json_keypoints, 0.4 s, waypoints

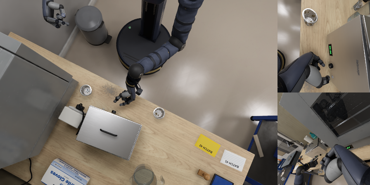R 428 -194 323, 5 96 -27, 97 -12 -23, 0, tips 21 44 81, 18 48 125, 6 44 74, -10 40 66, -22 39 60. L 623 135 79, 78 -50 -38, -3 -63 77, 20, tips 15 -22 124, 15 -71 125, 6 -43 74, -10 -40 66, -22 -39 60. Camera 651 264 1112, -12 -6 -99, -45 89 0
{"right": {"points": [421.5, -309.7, 355.5, 418.2, -193.0, 325.8, 437.6, -195.4, 321.2], "thumb": [21.0, 44.2, 80.6], "index": [17.5, 47.9, 124.6], "middle": [6.3, 43.9, 74.1], "ring": [-10.3, 40.2, 65.8], "little": [-22.1, 38.8, 59.9]}, "left": {"points": [530.0, 194.9, 125.2, 622.9, 122.4, 94.7, 623.9, 147.7, 63.8], "thumb": [15.1, -22.3, 124.0], "index": [14.9, -71.3, 125.5], "middle": [6.3, -43.3, 74.4], "ring": [-9.9, -40.1, 66.1], "little": [-21.5, -39.1, 59.8]}}

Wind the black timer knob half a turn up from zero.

{"right": {"points": [421.4, -310.0, 355.8, 418.2, -193.3, 326.1, 437.5, -195.7, 321.5], "thumb": [21.0, 44.3, 80.6], "index": [16.9, 48.2, 124.7], "middle": [6.4, 43.8, 74.8], "ring": [-9.9, 39.7, 66.6], "little": [-22.0, 38.9, 60.0]}, "left": {"points": [550.9, 184.5, 78.8, 650.4, 117.8, 57.6, 648.3, 138.0, 22.5], "thumb": [15.2, -23.8, 124.0], "index": [14.8, -69.7, 125.5], "middle": [6.2, -43.3, 74.5], "ring": [-9.9, -39.9, 66.3], "little": [-21.2, -39.1, 60.3]}}
